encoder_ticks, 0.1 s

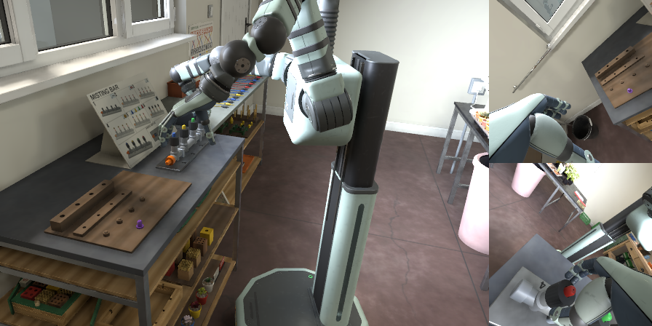R joints 97 27 -13 38 57 -102 121, 417 -495 112, -1 -1 -100, -84 54 0, 46, tips 11 10 104, 20 69 105, 6 69 105, -8 34 51. L joints 160 -14 -62 125 -56 -16 -18, 407 352 345, 0 0 -100, -100 0 0, 81, tips 13 10 103, 18 -89 104, 3 -89 105, -11 -90 102. Torso joints 710. Base. Camera 348 1122 662, -7 -90 -43, -100 6 5
3155,2355,1898,2476,2700,887,3429,46,11,10,104,20,69,105,6,69,105,-8,34,51,3872,1887,1346,3473,1408,1868,1846,81,13,10,103,18,-89,104,3,-89,105,-11,-90,102,710,0,0,2048

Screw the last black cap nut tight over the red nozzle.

3161,2352,1893,2482,2701,886,3426,47,12,10,104,19,69,105,6,69,106,-8,33,55,3872,1888,1346,3473,1408,1868,1846,81,13,10,103,18,-89,104,3,-89,105,-11,-90,102,710,0,0,2048
